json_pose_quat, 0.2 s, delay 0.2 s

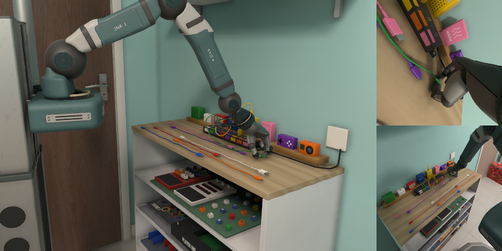R 676 -79 -1, 12 -34 -93, 95 33 0, 2, tips 18 34 106, 18 58 108, 7 44 68. Base. Camera 89 -1000 376, 31 92 -24, 95 -32 1
{"arm": {"position": [0.676, -0.079, -0.001], "rotation": [0.150, 0.570, 0.800, -0.108], "gripper": 0.002, "thumb": [0.018, 0.034, 0.106], "index": [0.018, 0.058, 0.108], "middle": [0.007, 0.044, 0.068]}, "base": [0.000, 0.000, 0.000]}

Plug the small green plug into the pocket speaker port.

{"arm": {"position": [0.661, -0.088, 0.009], "rotation": [0.126, 0.609, 0.778, -0.092], "gripper": 0.000, "thumb": [0.017, 0.035, 0.105], "index": [0.019, 0.055, 0.106], "middle": [0.007, 0.044, 0.067]}}
